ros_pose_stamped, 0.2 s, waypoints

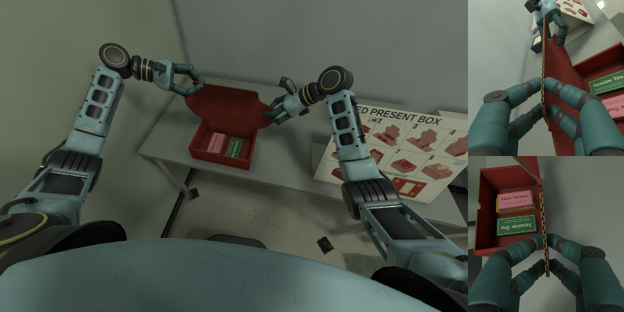R 573 -62 961, 17 62 -77, 97 -25 1, 0, tips 19 -6 131, 19 6 130, -19 9 131, -19 -4 130. L 572 191 1060, 26 -88 -39, -74 8 -67, 0, tips 19 3 129, 19 -9 131, -19 -5 130, -19 7 131. Base. Head 8 58. Camera 121 10 1373, 53 7 -85, 14 -99 0
right_pose: {position: {x: 0.5726, y: -0.0618, z: 0.9607}, orientation: {x: -0.741, y: -0.578, z: -0.274, w: 0.204}}
right_gripper: {position: 0.0000}
right_thumb: {thumb_x: 0.0187, thumb_y: -0.0062, thumb_z: 0.1306}
right_index: {index_x: 0.0186, index_y: 0.0062, index_z: 0.1302}
right_middle: {middle_x: -0.0186, middle_y: 0.0089, middle_z: 0.1307}
right_ring: {ring_x: -0.0186, ring_y: -0.0036, ring_z: 0.1297}
left_pose: {position: {x: 0.5717, y: 0.1909, z: 1.0602}, orientation: {x: 0.415, y: -0.724, z: 0.535, w: 0.129}}
left_gripper: {position: 0.0000}
left_thumb: {thumb_x: 0.0192, thumb_y: 0.0031, thumb_z: 0.1292}
left_index: {index_x: 0.0186, index_y: -0.0092, index_z: 0.1305}
left_middle: {middle_x: -0.0186, middle_y: -0.0053, middle_z: 0.1299}
left_ring: {ring_x: -0.0186, ring_y: 0.0073, ring_z: 0.1305}
base: {forward: 0.0000, left: 0.0000, turn_left: 0.000}
head: {pan: 0.141, tilt: 1.010}

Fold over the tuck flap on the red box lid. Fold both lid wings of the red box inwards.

right_pose: {position: {x: 0.5727, y: -0.0622, z: 0.9610}, orientation: {x: -0.743, y: -0.576, z: -0.272, w: 0.205}}
right_thumb: {thumb_x: 0.0187, thumb_y: 0.0192, thumb_z: 0.1144}
right_index: {index_x: 0.0186, index_y: -0.0269, index_z: 0.1050}
right_middle: {middle_x: -0.0186, middle_y: -0.0261, middle_z: 0.1056}
right_ring: {ring_x: -0.0186, ring_y: 0.0274, ring_z: 0.1057}
left_pose: {position: {x: 0.5649, y: 0.1923, z: 1.0489}, orientation: {x: 0.354, y: -0.728, z: 0.585, w: 0.055}}
left_thumb: {thumb_x: 0.0190, thumb_y: -0.0167, thumb_z: 0.1163}
left_index: {index_x: 0.0186, index_y: 0.0267, index_z: 0.1046}
left_middle: {middle_x: -0.0186, middle_y: 0.0266, middle_z: 0.1060}
left_ring: {ring_x: -0.0186, ring_y: -0.0271, ring_z: 0.1050}
